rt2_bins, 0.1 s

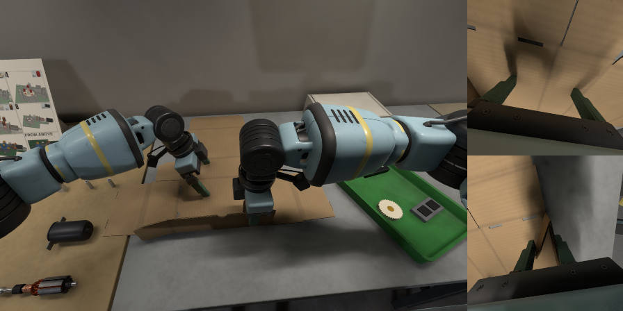R 418 -71 55, 1 0 -100, -100 0 -1, 39. L 562 42 17, 0 -35 -94, 100 -1 0, 109. Base. Head -5 46. Camera 177 -7 496, 69 -6 -72, -9 -100 0

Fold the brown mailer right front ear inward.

0 139 123 137 128 128 99 134 128 128 128 128 128 128 0 128 128 128 128 128
